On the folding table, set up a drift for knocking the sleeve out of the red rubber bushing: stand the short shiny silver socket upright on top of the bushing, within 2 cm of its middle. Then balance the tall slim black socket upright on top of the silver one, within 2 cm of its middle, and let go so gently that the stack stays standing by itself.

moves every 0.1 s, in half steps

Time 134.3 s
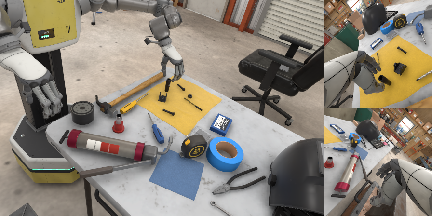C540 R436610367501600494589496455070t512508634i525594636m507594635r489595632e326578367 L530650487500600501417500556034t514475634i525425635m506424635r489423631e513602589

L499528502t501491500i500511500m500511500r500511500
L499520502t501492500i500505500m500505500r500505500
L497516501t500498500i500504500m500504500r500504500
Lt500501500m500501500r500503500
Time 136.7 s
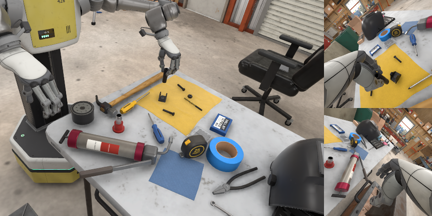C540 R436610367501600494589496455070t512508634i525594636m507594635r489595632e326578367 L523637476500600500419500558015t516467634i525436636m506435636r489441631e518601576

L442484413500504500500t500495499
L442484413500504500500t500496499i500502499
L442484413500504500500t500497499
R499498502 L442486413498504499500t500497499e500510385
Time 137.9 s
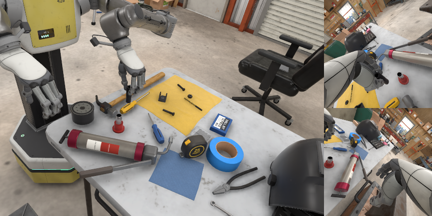C540 R436611367501600494589496455070t512508634i525594636m507594635r489595632e326578367 L487629421500600501424500565014t516466634i525436636m506435635r489441631e513596509

L467490451497504501500t500494499m500503499
L477492466t500493498
L484494478t500492498
L490494488t500492498
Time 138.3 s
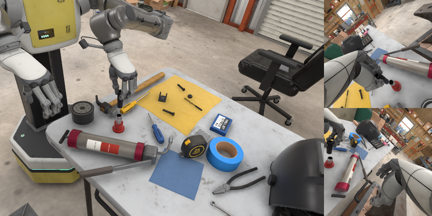C540 R436611367501600494589496455070t512508634i525594636m507594635r489595632e326578367 L482628412500600500425500566015t516466634i525436635m506435636r489441631e509594501

Lt500493498i500504499
L499498502t500493498
Lt500493498
Lt500494499
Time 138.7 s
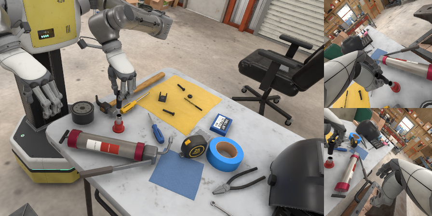C540 R436610367502600494589496455070t512508634i525594636m507594635r489595632e326578367 L481628411500600500425500566015t516466634i526436636m507435636r489441631e509594500

Lt500494499
Lt500494499
Lt500494498i499503499
Lt500495499
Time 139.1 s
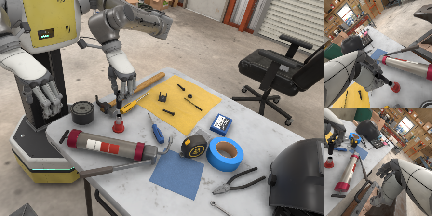C540 R436611367502600494589496455070t512508634i525594636m507594635r489595632e326578367 L481628411500600500425500566015t516466634i525436636m507435636r489441631e509594500

L500496504t500496499i499502500
Lt500496499i499502499
Lt500495499m500502499
Lt500496499
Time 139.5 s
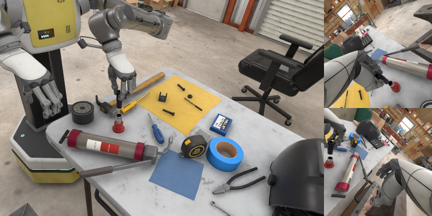C540 R436611367502600494589496455070t512508634i525594636m507594635r489595632e326578367 L481628411500600500425500566016t516467634i525435636m507435636r489441631e509594501

Lt500495499
L501504503t500493498i500504499m500503499
L501512503t500492498
L502522501t500493498
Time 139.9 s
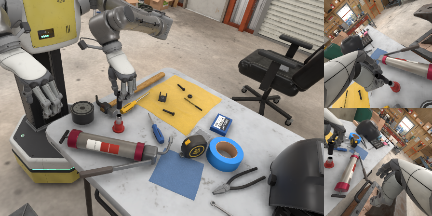C540 R436610367502600494589496455070t512508634i525594636m507594635r489595632e326578367 L481629411500600500425500566015t516466634i525435635m507435636r489441631e509595501

L500528500499500502500t500493498
L500528500t500493498e500530504
L501524503
L501518503498500499500
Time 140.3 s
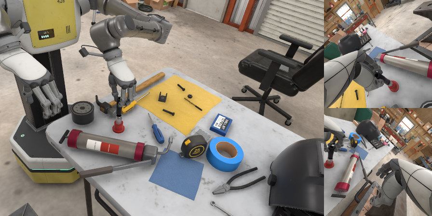C540 R436611367501600494589496455070t512508634i525594636m507594635r489595632e326578367 L482635411499600500425499566015t516466634i525435636m507435636r489441631e509599501

L499510502
L499506502
L499504502
hold
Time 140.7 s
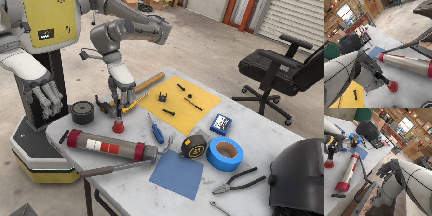C540 R436610367502600494589496455070t512508634i525594636m507594635r489595632e326578367 L482637410499600499425500566015t516466634i525435636m507435636r489441631e509601502

hold
Lt500495499i499503499
Lt500498500i500501500m500501500
L500500504500498500500t500501500i500499500m500499500
Lr500499500
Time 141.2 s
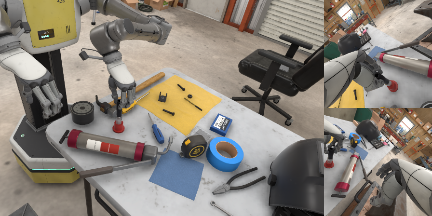C540 R436611367502600494589496455070t512508634i525594636m507594635r489595632e326578367 L482638411499600499425500566017t516467634i525435636m507434636r489441631e509601502

Lt500501500i500499500m500499500r500498500
L499496502500498500500i500499500m500499500
L499488502t500503500i500497500m500497500r500496500
L501476503t499506500i500492500m500492500r500492500
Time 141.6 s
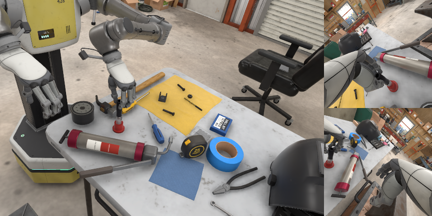C540 R436611367502600494589496455070t512508634i525594636m507594635r489595632e326578367 L482636411499600499424500565021t515469634i525432636m507432636r489438631e508600501

L501458503t499509500i500490500m500490500r500487500
L501442507t498510500i500489500m500489500r500484500
L503428520t498511500i500489500m500489500
L507424538t498511500i499489500m500489500r500487500
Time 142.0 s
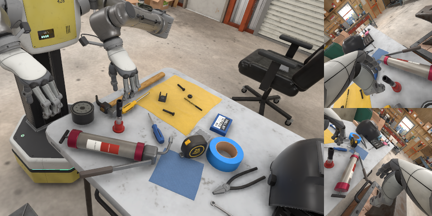C540 R436611367502600494589496455070t512508634i525594636m507594635r489595632e326578367 L482624413500600499424500565047t513481634i525418636m507418636r489421631e509593501

Re505504498 L516430560t498511500i499489500m500489500r500486500e526444545
L519440576t498511499i500489499m500489499r500485500e530434563
Re502496501 L520450578t498511499i500489499m500489499r500487500e528436567
L516456569t498511500i500489500m500489500r500489500
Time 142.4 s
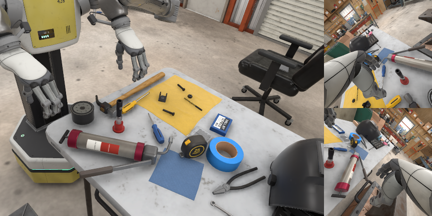C540 R436610367502600494589496455070t512508634i525594636m507594635r489595632e326578367 L486612428500600499424501565075t511495634i525404635m507404635r489403632e515580514

L512464554t498511500i500489500m500489500r500489500
L511474540t498511500i500489500m500489500r500489500
L506486523t499509499i500493501m500489500r500490500
R499498502 Lr500492500
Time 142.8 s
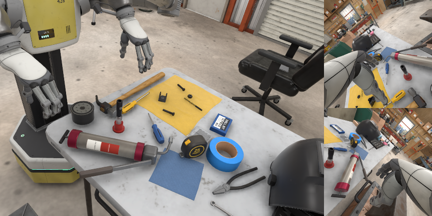C540 R436611367502600494589496455070t512508634i525594636m507594635r489595632e326577367 L488607434499600499424500565102t509509633i525391636m507389636r489390632e518576521

Li500496500
hold
hold
hold
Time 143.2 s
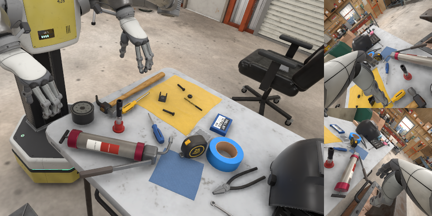C540 R436611367502600494589496455070t512508634i525594636m507594635r489595632e326577367 L488607434499600499424500565104t509510633i525389635m507387636r489386632e518576521

hold
hold
hold
hold
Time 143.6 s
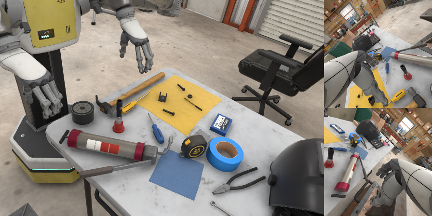C540 R436611367502600494589496455070t512508634i525594636m507594635r489595632e326577367 L488608434499600499424500565104t509510633i525389635m507387636r489386632e518576521

done
